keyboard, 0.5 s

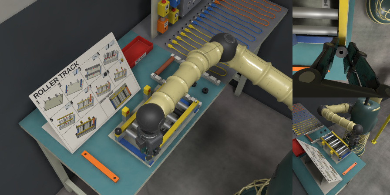R 11 1054 507, 0 100 0, 60 0 -80, 23. Base. Camera 1151, 0 82 58, 100 0 0

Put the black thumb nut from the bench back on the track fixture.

> f10 x9
